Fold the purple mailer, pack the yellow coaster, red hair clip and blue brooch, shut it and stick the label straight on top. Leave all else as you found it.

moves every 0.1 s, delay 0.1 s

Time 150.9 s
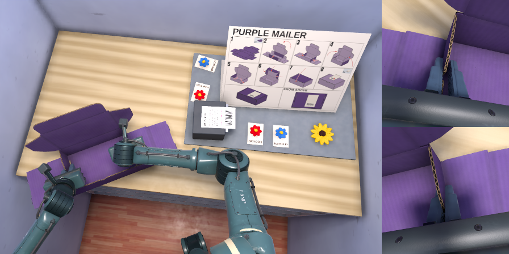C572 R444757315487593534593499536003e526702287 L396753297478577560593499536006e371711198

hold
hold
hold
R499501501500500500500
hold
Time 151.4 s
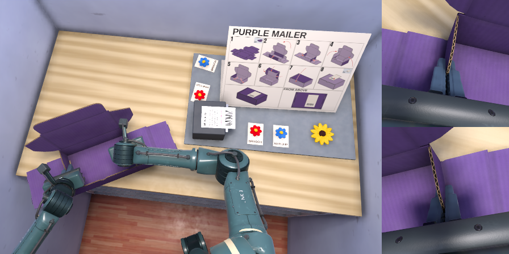C572 R444757315487593534593499536003e526702287 L395753297478577560593499536003e371711198

R499502502
hold
hold
R500501501500500500500
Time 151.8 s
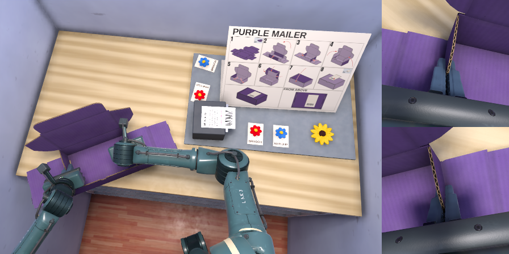C572 R444757316488593534594499535003e526702287 L395753297478577560593499536003e371711198

hold
hold
hold
R499501501500500500510
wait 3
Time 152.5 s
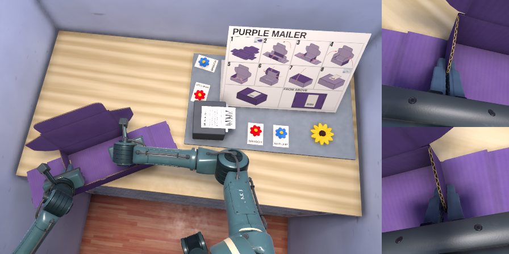C572 R444756316488593534594499535012e525702287 L395753297478577560593499536003e371711198

R500500500499499500518
R502490494494497499500
R505478489491498497500
R506466488490499496500
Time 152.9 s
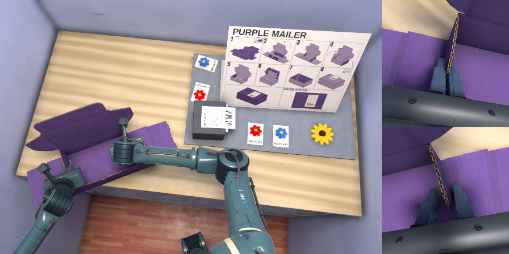C572 R445755315488594531593500536030e526702288 L395753297478577560593499536003e371711198

R507461488491500496522
R509463482493494497500
R511474472496487498500
R514486461499478500500
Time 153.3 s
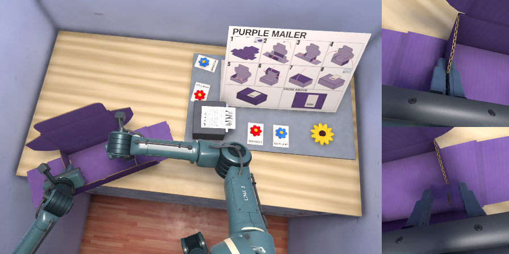C572 R448740309492598519592500540048e526697291 L395753297478577560593499536003e371711198

R516495452501472501500e527500499
R516501449502469501500
R514506451503469502500
R510520460502475501500
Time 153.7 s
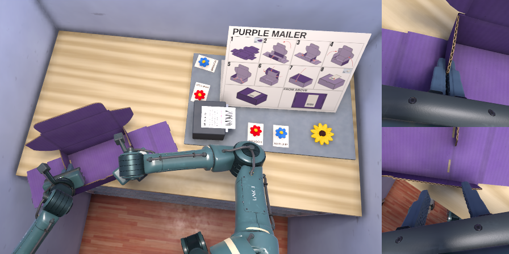C572 R454736290485598516571500570052e536697291 L395753297478577560593499536003e371711198

R506535471501483500500
R503543484500489500500
R504541494499492500500
R509529510499495500500
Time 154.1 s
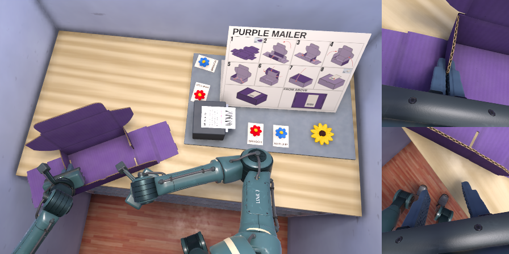C572 R457748277479597513549499587052e542701287 L395753297478577560593499536003e371711198

R514514524
R512504532500498500500
R506501535500496500500
R496500532500484500500e500485510
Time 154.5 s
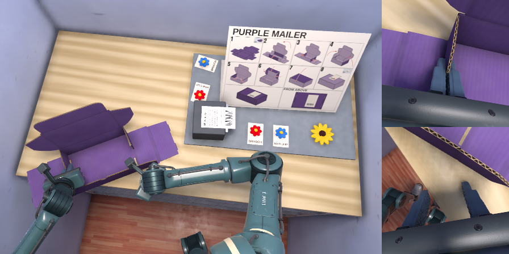C572 R462756286479597510543500590052e549699286 L395753297478577560593499536003e371711198

R489500528501472500500
R486499519501464500500
R486498510501462500500
R485497503501464500500
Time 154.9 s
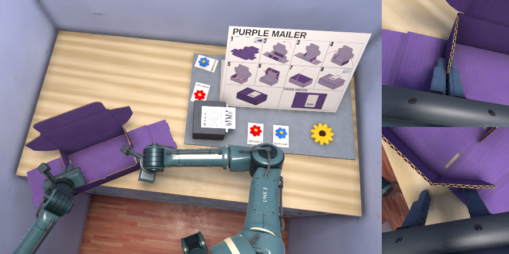C572 R459756296477597503511500599052e547695290 L395753298477577560593499537003e371711199

R482496498501467500460
R478493489500477500460
R475491483500488500460
R481492485501496498461
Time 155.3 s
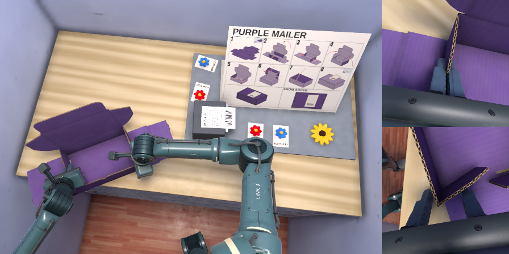C572 R452754295478597492467500595039e539693293 L395753298478577560593499536003e371711198

R488494492502499495500
R494496497502500493500
R494497498502500494500
R495498498502500496500
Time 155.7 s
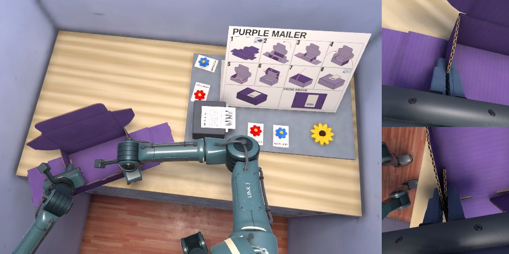C572 R446751291484598494464500593009e531692294 L396753298479577561594498535003e370711198

hold
hold
hold
hold
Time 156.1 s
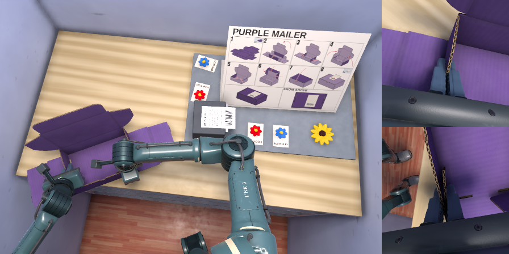C572 R446750291488599495465501594008e528691294 L395753298479576561594498535003e370711198

R491498498501498501532
R485494497
R477487494
R479481494
R488469494
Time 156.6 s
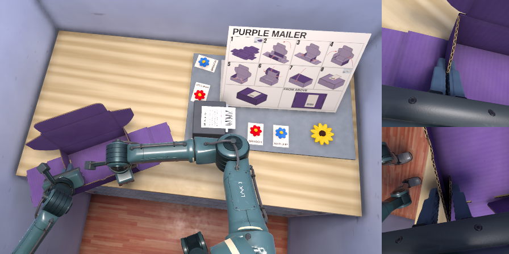C572 R441748290487599495464500593026e523691294 L395753298479577560594499535003e370711198

R501461494500502501500e502483507
R515471496500513507500e527492505
R523488497499525514500e548506498
R528499496499532518500
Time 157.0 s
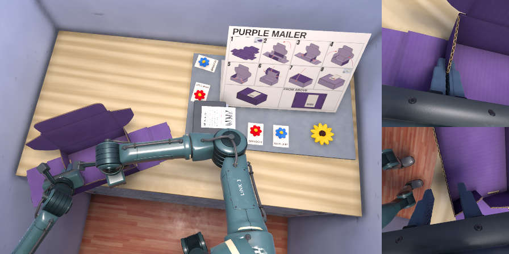C572 R440735287483598497470498596040e524686296 L395753298479577560594498535003e371711198

R530501496499534519460
R531504497500534518500 L501505499501500499500
R530505499502533517500 L501505499501500497500
R527506502507533514500 L500505498502500495500
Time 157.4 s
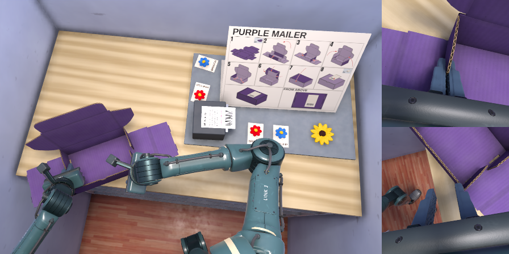C572 R452735286459591511519497598027e549692290 L395753298479577561594498535003e370711198

R526506504512534511500 L500505498502500494500
R524507506515534508500 L500505498502500494500
R524508508515534508500 L500505498502500494500
R522511509515534509500 L500505498502500494500
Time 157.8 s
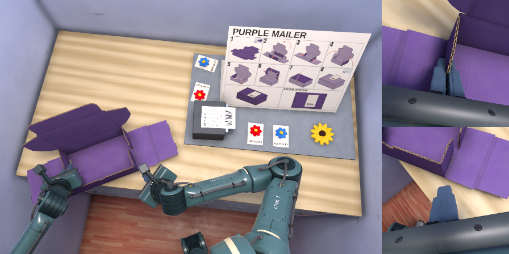C572 R465737287459577550568489573000e560704278 L395753298485576563593489535003e369711195

R520514510515534510500e490529476 L500505498502500494500
R517522511513531512500e491525477
R513529513510527514500e494521478
R507527519507519511500 L501505499500500499500
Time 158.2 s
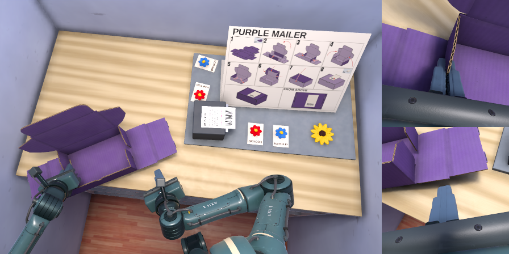C572 R472743290476561576592491537000e557713270 L395753297489575565592483535003e368710193

R501518526505511507500
R496510532502505503500
R495505532 L501505499500500500500
R496501521 L501505499498500504500
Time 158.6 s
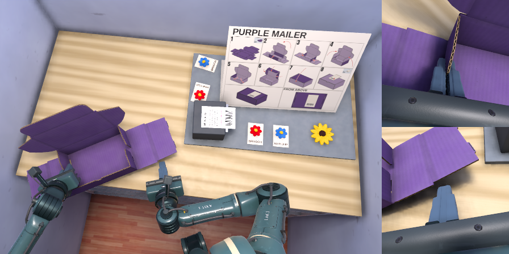C572 R473752302485553584598500517000e555716268 L395753297490576565592483535003e368710193

R498499508500500500500 L502505499497500509500
R499498501 L502505499496500511500
R501496501500500500535 L503505499496500511500
R504488503500499500500 L502505499497500508500
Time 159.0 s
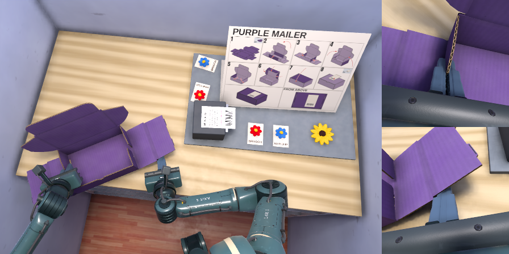C572 R472752305486553584598500517000e555716268 L395753297483577562593492536003e370711196

R506479504500498500500e510489508
R501474501500496500500e507488510
R491472498500494500530e500492510
R483475495500493501500e493497508
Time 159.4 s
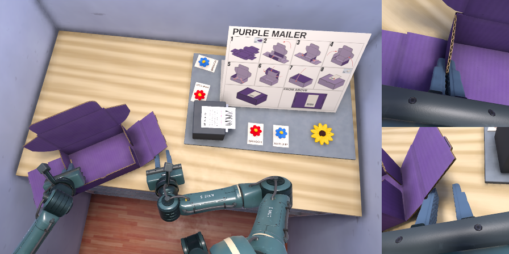C572 R473745306483553583598499520029e557712271 L396753298479577561593497536003e371711198

R478477494500493501524e488499508
R475481493500493500500e484501508
R474484493499493501500e482502507
R474487494496495505500e483502505
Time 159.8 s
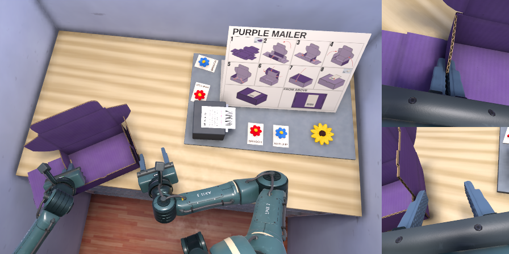C572 R465735304475553581595500530062e553711274 L396753298478577560593498536003e371712198

R474489496491497509500
R473495500488498511500
R473503504486497511500
R476511510485497510500
